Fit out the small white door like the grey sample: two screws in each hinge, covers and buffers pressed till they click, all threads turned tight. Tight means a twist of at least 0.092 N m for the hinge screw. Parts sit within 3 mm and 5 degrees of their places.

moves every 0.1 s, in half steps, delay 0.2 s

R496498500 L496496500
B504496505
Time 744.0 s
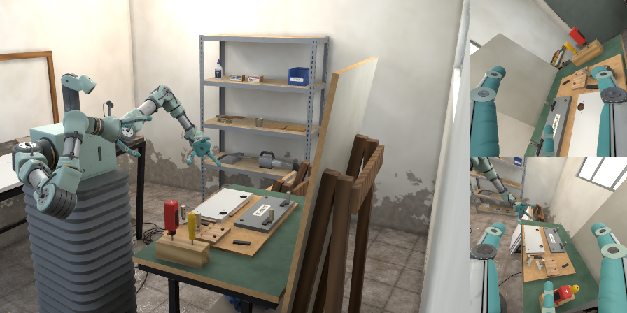C517 R407602651570529566564517425142t500418647i571541647m429541647e363634562 L463652746525507403410537479142t500582647i571459647m429459647e404592804

B512486517
B523475532
B529468541
L500494484 B529469540
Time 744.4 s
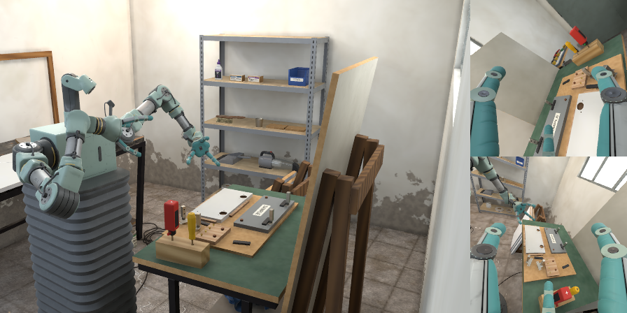C517 R409602650567530568567516428142t500418647i571541647m429541647e369634557 L461652747529506405411537475142t500582647i571459647m429459647e399592800

B522477529
B510489514
hold
hold
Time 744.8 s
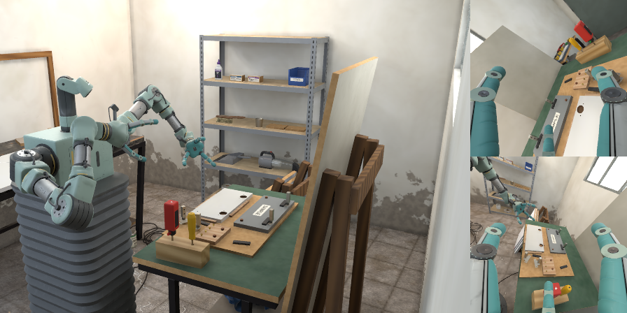C517 R415603637560529574573518434142t500418647i571541647m429541647e382633548 L458651739537508408413537468142t500582647i571459647m429459647e391592793

hold
hold
hold
hold
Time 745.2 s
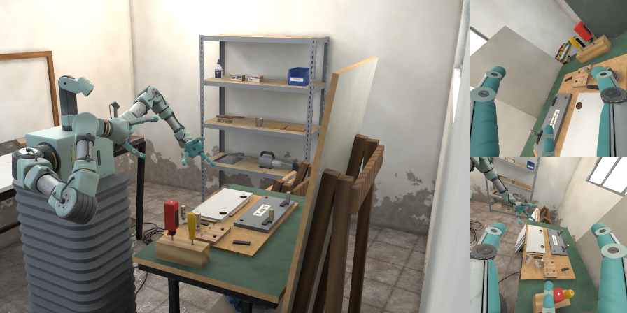C517 R413602644560530574573516434142t500418647i571541647m429541647e382633549 L457652745537506407413537467142t500582647i571459647m429459647e391592794

hold
hold
hold
hold
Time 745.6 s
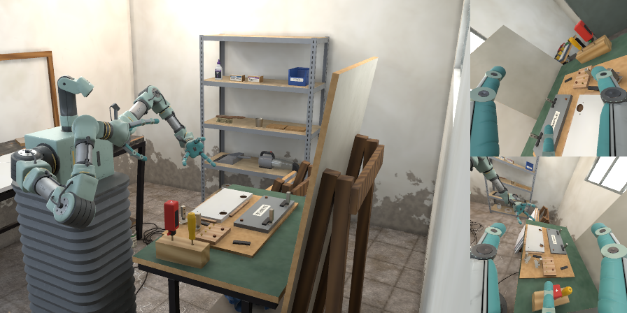C517 R414602641561529574573517434142t500418647i571541647m429541647e382634548 L458651742537507407413537468142t500582647i571459647m429459647e391592793

hold
hold
R497498495 Le484514509
Le470528517
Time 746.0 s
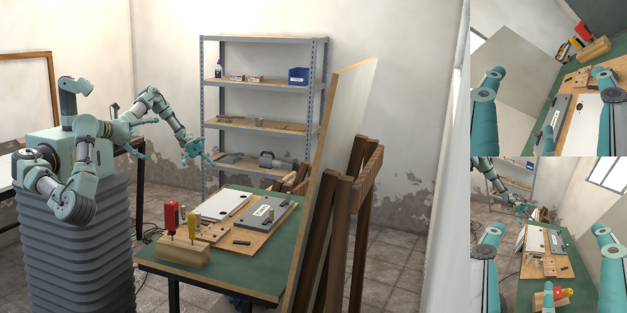C517 R414602642561529574573517434142t500418647i571541647m429541647e382634548 L457652743537507407413537468142t500582647i571459647m429459647e391592793

Le462540521
Le460542521
Le462544520
Le464544518
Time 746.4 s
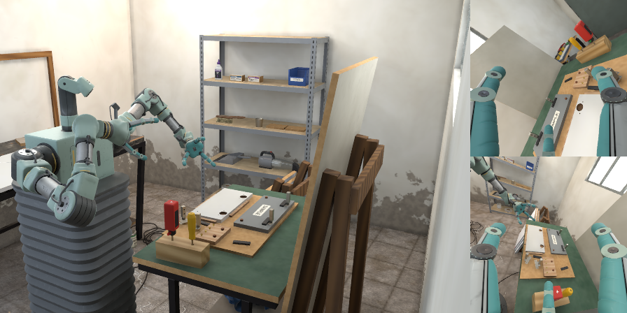C517 R413602642561529574573517434142t500418647i571541647m429541647e382633548 L457652743537507407413537468142t500582647i571459647m429459647e385598796

Le465546516
Le467548514
Le469552513
Le470552511
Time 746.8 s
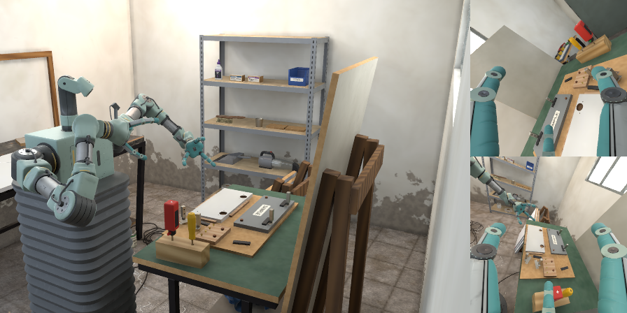C517 R414602642561529574573517434142t500418647i571541647m429541647e382634548 L457652743537507407413537468142t500582647i571459647m429459647e378605799

Le472554509
Le474558508
Le477558506
Le479558504
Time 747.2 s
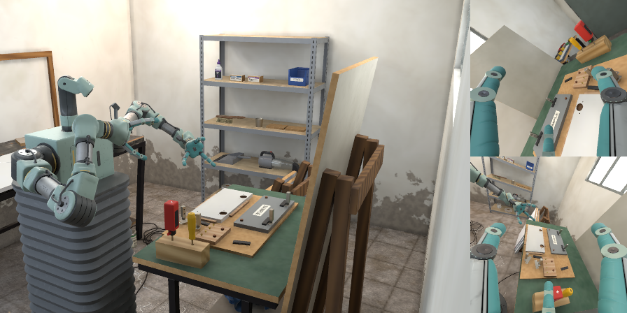C517 R414602642561529574573517434142t500418647i571541647m429541647e382634548 L457652743537507407413537468142t500582647i571459647m429459647e373615801

Re500502500 Le479558502
Le484560499
Le486564498
Le489562496
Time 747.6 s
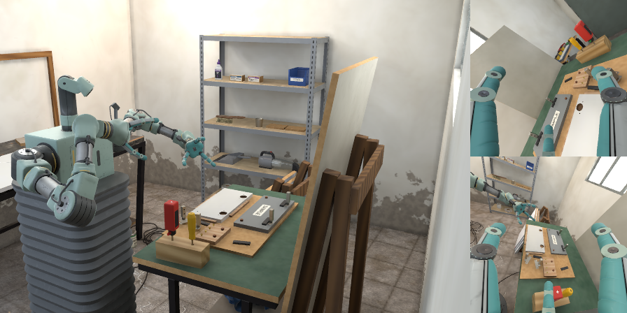C517 R414602642561529574573517434142t500418647i571541647m429541647e382634548 L457652743537507407413537468142t500582647i571459647m429459647e368625802

Le489566494
Le489566492
Le496568489
Le496566487
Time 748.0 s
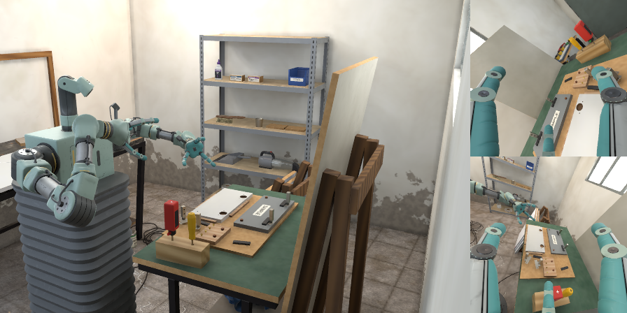C517 R414602642561529574573517434142t500418647i571541647m429541647e382634548 L457652743537507407413537468142t500582647i571459647m429459647e366636801

Le502554488
hold
hold
hold
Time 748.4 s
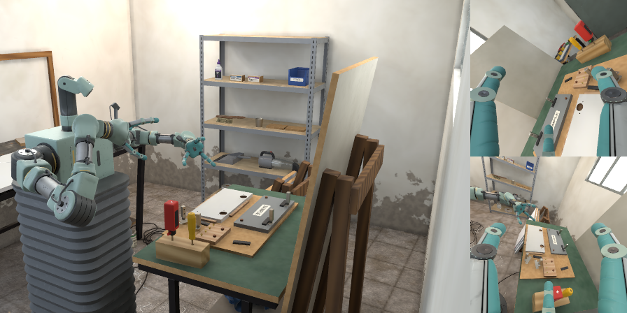C517 R414602642561529574573517434142t500418647i571541647m429541647e382634548 L457652743537507407413537468142t500582647i571459647m429459647e365646799

R494498491 L496498497505500497500t500498500i498501500m502501500
R489498480 L495500495507500493500t500490500i491505500m509505500
R484498465 L494504489516502489500t500488500i490506500m510506500
R479498449 L491508482521504484500t500489500i490506500m510506500
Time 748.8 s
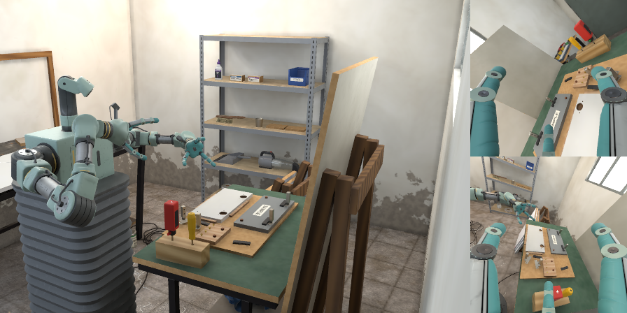C517 R413602641561529574573517434142t500418647i571541647m429541647e381634547 L457652743537508408413539468141t500579647i568461647m432461647e365646799

R472496430 L490510478531506477500t500492500i491505500m509505500
R467498415 L488512475535506474500t500494500i490506500m510506500e502488502
R463498404 L489514474538508472500t500495500i490506500m510506500
R461498399e411534453 L489516474538508472500t500495500i490506500m510506500
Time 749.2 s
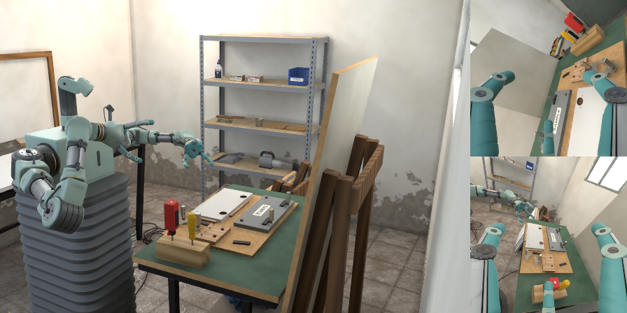C517 R410602632561529574573517434142t500418647i571541647m429541647e375636543 L456654740536517408417551476116t500567647i557467647m443467647e365644799

R462498398e410534459 L491516474538512472500t500494500i490506500m510506500
R461498399e409532463 L491516474538512472500t500492500i490506500m510506500
R462498398e406530467 L491516474538514472500t500491500i490506500m510506500
R459498399e409522473 L489516474537516474500t500491500i490506500m510506500
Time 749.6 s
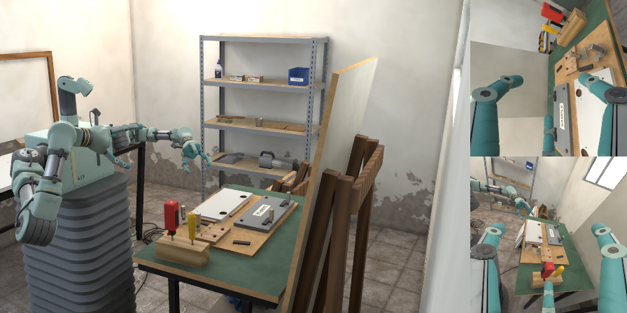C517 R403602612561529574573517434142t500418647i571541647m429541647e355643532 L455658735535533412428569497090t500559647i544475647m456475647e365641800

R460498397 L489516474537518474500t500491500i489506500m511506500
R460498397 L489516472537518476500t500492500i489506500m511506500
R462498398 L491516472537520476500t500489500i489506500m511506500
R461498399 L491514472537522476500t500488500i495503500m505503500
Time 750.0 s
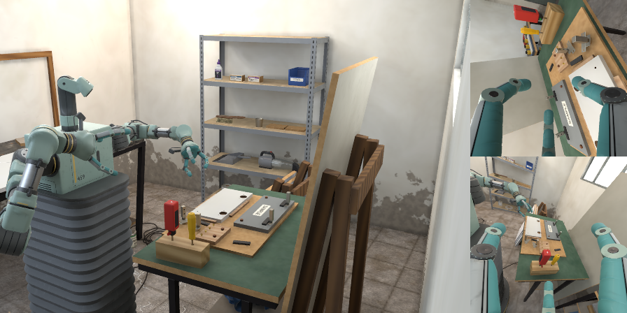C517 R397602597561529574573517434142t500418647i571541647m429541647e343646529 L453661731533545417439577518068t500549647i533481647m467481647e366638800

R461498399 L491516474537524476500t500488500i496503500m504503500e528476503
R461500399 L491516474535524478500t500487500e530478501
R461498401 L489516474534524480500t500490497i486508495m514508495e530478501
R464498406e444490496 L491516474534526480500t500497500i499500500m501500500e536474501
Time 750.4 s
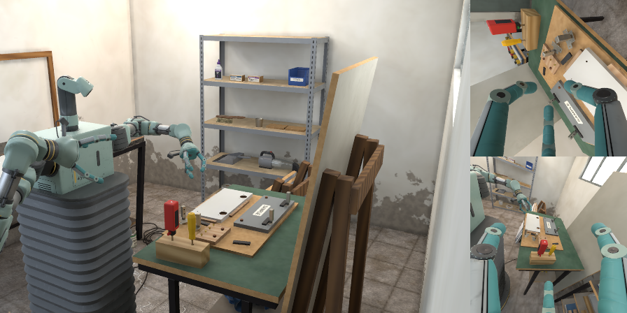C517 R390602576561529574573517434142t500418647i571541647m429541647e324648526 L452666726530560426456578545045t500533647i525486647m475486647e371632801

R468498417e456486496 L489518474534528482500t500498500i501499500m499499500e541474499
R474500432 L491518474534528482500t500500501e547474496
R480498452 L491518474533528484500e550476495
R486498467 L492516474533530484500e554478494
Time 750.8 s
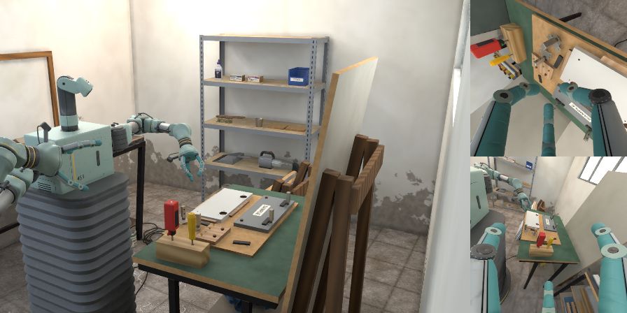C517 R385602561561529574573517434142t500418647i571541647m429541647e315646525 L450669722526571435474570566038t500528647i523487646m477487646e378627801

R491496482 L491516474533532484500e557484490
R495498493 L491518474533534486500
L491516474531534487500
L491518474530534489500
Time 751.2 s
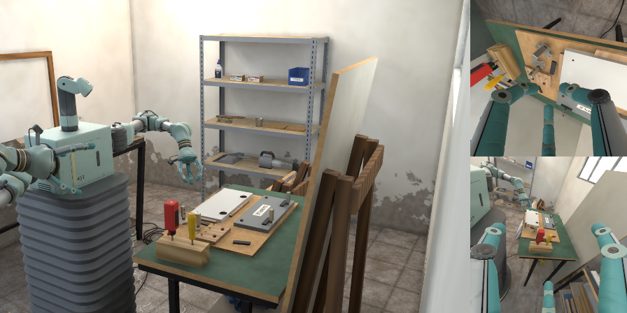C517 R383602556561529574573517434142t500418647i571541647m429541647e313644525 L449673717522581446495557582039t500528647i524486646m476486646e387624800

L492518474530534489500
L491518472530536491500
L491516472530536491500
L491518472530538493500
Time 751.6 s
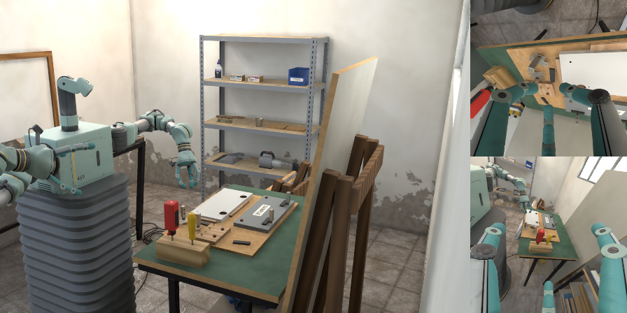C517 R383602556561529574573517434142t500418647i571541647m429541647e313644525 L448677713517589457516540590039t500528647i524486646m476486646e399622797

L491518474529538495500
L491518474529538497500
L491518474527538497500
L491518474527540499500
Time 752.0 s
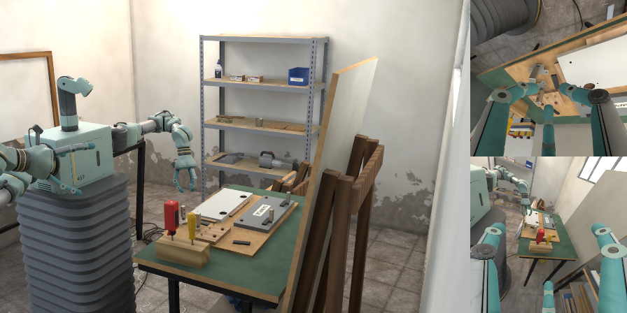C517 R383602556561529574573517434142t500418647i571541647m429541647e313644525 L446680708512595471538523589040t500528647i524486646m476486646e412623791

L491518474526540501500
L491518472526540503500
L491518472526540503500
L491520474524540504500
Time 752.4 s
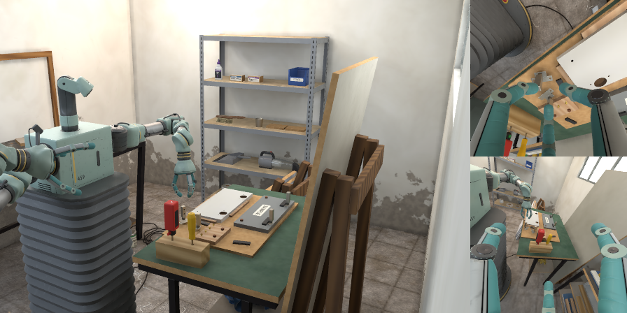C517 R383602557561529574573517434142t500418647i571541647m429541647e313644525 L445684704506599484559509580040t500528647i524486646m476486646e426625782

L492518478522536504500
L493516482517530505500
L494512487511520504500
L495510493508512503500e523498474
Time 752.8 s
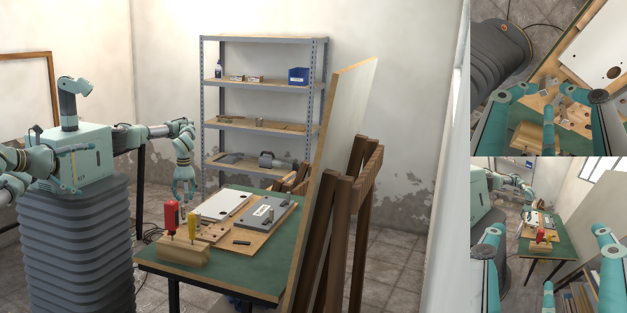C517 R383602556561529574573517434142t500418647i571541647m429541647e313644525 L443688700501600497575501566040t500528647i524486646m476486646e436627772

L498506498504506501500
hold
hold
L498498502
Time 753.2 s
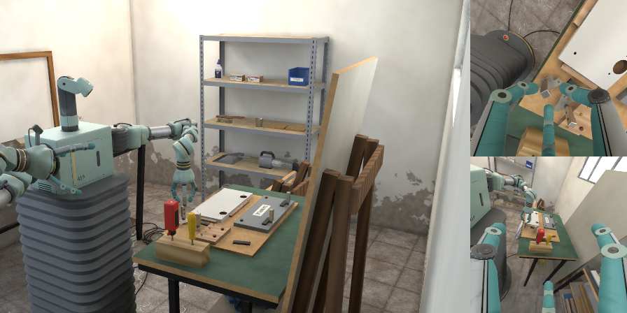C517 R383602556561529574573517434142t500418647i571541647m429541647e313644525 L443689699500600500579500561040t500528647i524486646m476486646e439626769

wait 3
R497496504 L498496502
hold
R495496503
L498496502
hold
hold
L498498502
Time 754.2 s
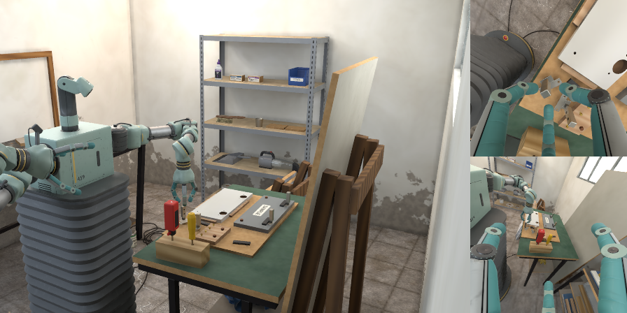C517 R383602557561529574573517434142t500418647i571541647m429541647e313644525 L443689699500600500579500561040t500528647i524486646m476486646e439626769

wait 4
L500504500
L500510498t500496500i497501500m503501500
L500520498500498500500t500495498i494503498m506503498
L500528498t500497500i498501500m502501500
L500532498t500494498i493504497m507504497
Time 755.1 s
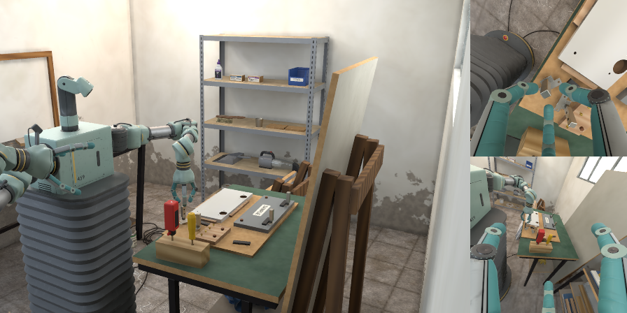C517 R383602557561529574573517434142t500418647i571541647m429541647e312644525 L443690699500600500579500561037t500526646i523487646m477487646e439627768

L500532500t500488496i485509493m515509493
L498524502t500498499i497502499m503502499
L498514502t500505502i506497503m494497503
L498506502i509494505m491494505
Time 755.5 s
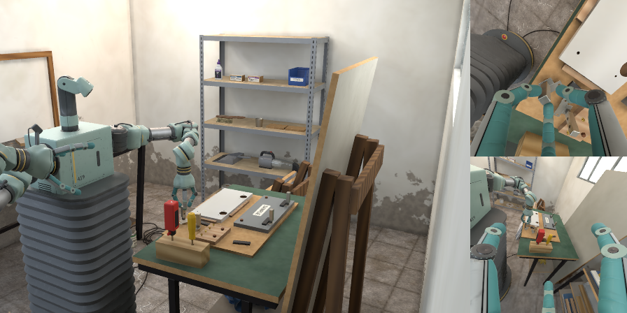C517 R383602557561529574573517434142t500418647i571541647m429541647e312644525 L443696698500600500579500562016t500517643i514493643m486492643e440629768

L500502502m493495503
Li502498501m498498501
hold
Li499500499
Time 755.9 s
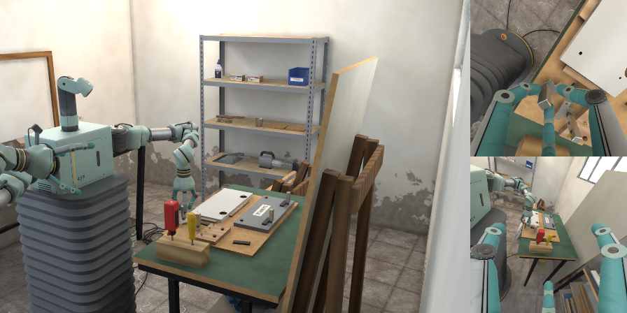C517 R383602557561529574573517434142t500418647i571541647m429541647e312644525 L443698698500600500579500562034t500524646i522488647m478487647e440630768

Lt500492500i491505499m508505499
Lt500498500i496502499m504502499
Lt500492497i488507495m512507495
Lt500495500i496502500m504502500
Lt500497501
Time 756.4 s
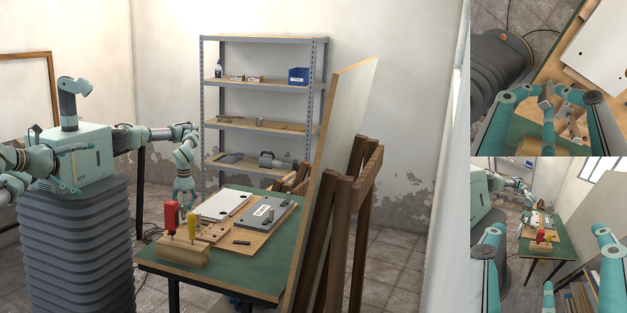C517 R383602557561529574573517434142t500418647i571541647m429541647e312644525 L443698698500600500578500562024t500520646i517490646m483490646e440630768

Lt500499502i503497502m497498502
Lt500499500i499500500m501500500
Lt500492496i488506494m512506494
Lt500483491i478513486m523513486
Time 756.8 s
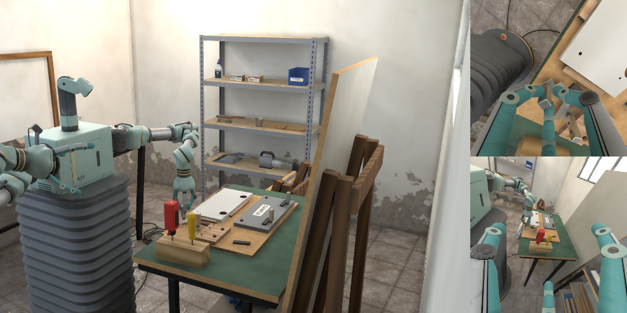C517 R383602557561529574573517434142t500418647i571541647m429541647e313644525 L443698698500600500578500562019t500516647i515491647m484491647e440630768

Lt500481489i474515482m526515482
Lt500486492i475512483m525512483
hold
Li476510484
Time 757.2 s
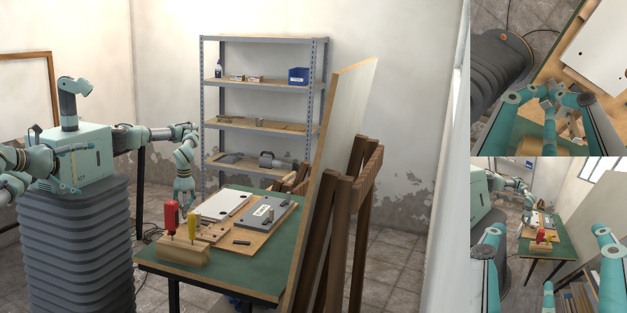C517 R383602557561529574573517434142t500418647i571541647m429541647e313644525 L443698698500600500578500562008t500509643i512496645m487495645e440630768

Lm525510483
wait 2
L498490502
L500482502500502500500
L503472507500506500500
L510466512500512500500
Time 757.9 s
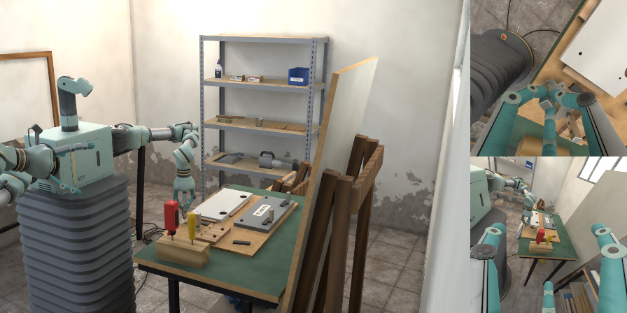C517 R383602557561529574573517434142t500418647i571541647m429541647e312644525 L443697698500600500579500562008t500509643i512496645m487495645e440630768

L519466520500522500500
L526468525500530500500
L533476532500538500500
L534480535500544500500i475509484m526510483
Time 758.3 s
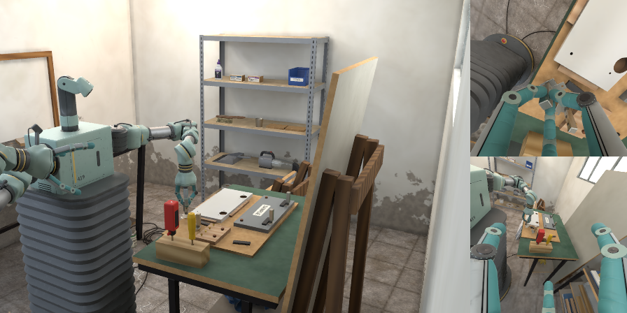C517 R383602557561529574573517434142t500418647i571541647m429541647e312644525 L446691701500600500585500553008t500509643i512496645m487495645e438627770

L538484537500546500500
L538484537500548500500
L540486540500546500500
L540486540500546498500
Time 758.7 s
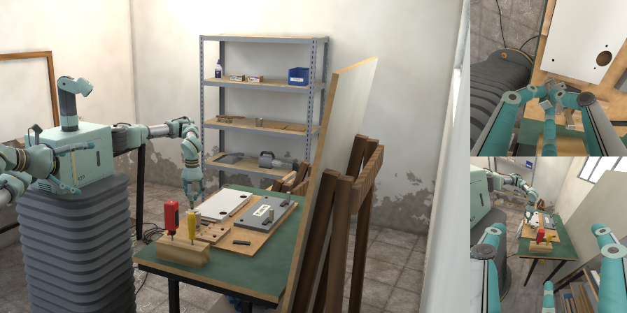C517 R383602557561529574573517434142t500418647i571541647m429541647e312644525 L453688707500600500596500528008t500509643i512495645m487495645e434625774

L538486537500546498500
L538486537500548498500
L538484537500548500500
L538484539500548500500t500488493m527509483
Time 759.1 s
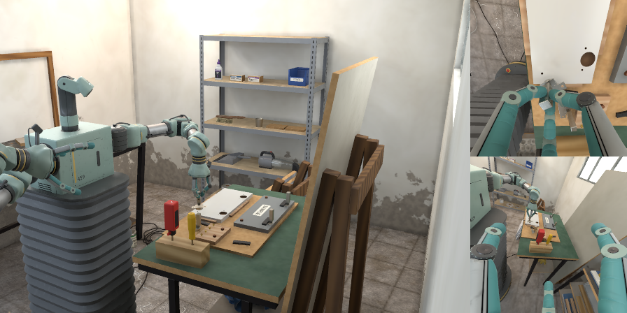C517 R383602557561529574573517434142t500418647i571541647m429541647e313644525 L460687713500600500600500500008t500509643i512495645m487495645e431624777

L538484539500546500500
L538486537500546500500
L538486537500546498500
R498498502 L538486537500548498500i474509483
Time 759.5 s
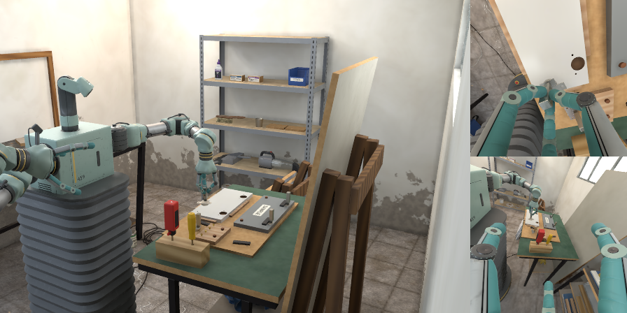C517 R383602557561529574573517434142t500418647i571541647m429541647e313644525 L467684720500600500596500472008t500509643i513495645m487495645e429623779

L538486537500548498500
L538488537500548500500
L538492537500546500500
L538496537502546500500
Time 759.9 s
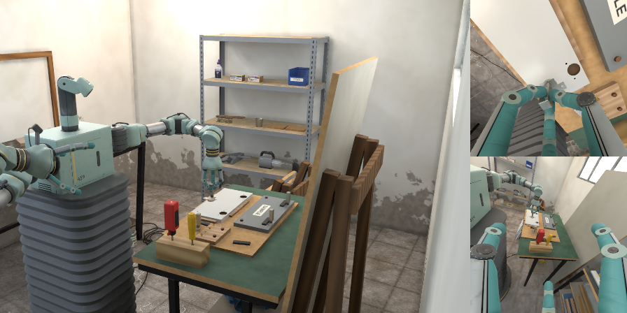C517 R383602557561529574573517434142t500418647i571541647m429541647e313644525 L474682726500600500584500446008t500509643i512495645m487495645e428623780

L538500537502546500500
L538504537500548498500
L538508537500548498500
L538510537500548498500
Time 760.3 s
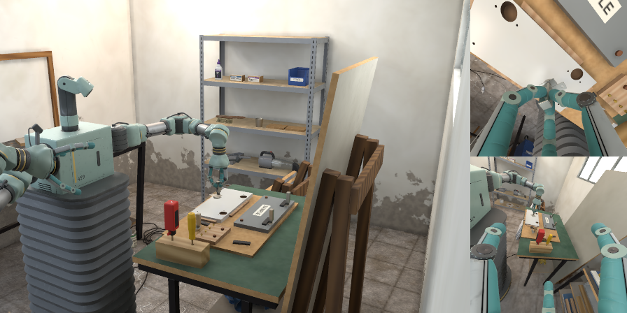C517 R383602557561529574573517434142t500418647i571541647m429541647e313644525 L481683733500600500566500425008t500509643i512495645m487495645e428622780

Re502502500 L538508537500546500500e512492488
L538508537500546500500t500489494i473508483m528509482
L540508538500546500500
L538508537500548500500
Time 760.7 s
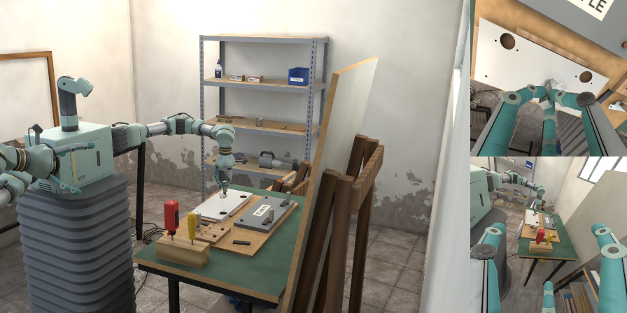C517 R383602557561529574573517434142t500418647i571541647m429541647e313644525 L488685740500600500542500409008t500509643i512495645m487495645e429622779

L538508537500548500500
L538508537500548498500
L538508537500546498500
L538508537500546498500
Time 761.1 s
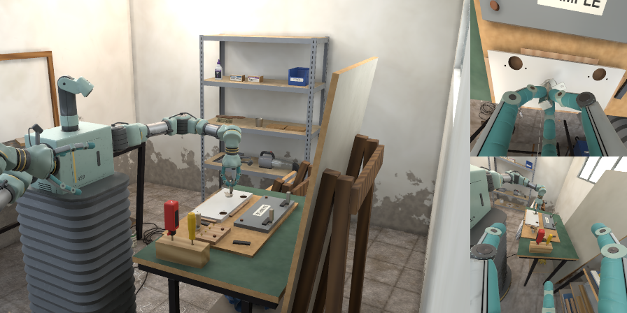C517 R383602557561529574573517434142t500418647i571541647m429541647e313644525 L495687746500600500515500401008t500509643i512495645m487494645e432622777

L538508537500546500500
L538508535500548500500
L536508535502546500500
L534510535502544498500
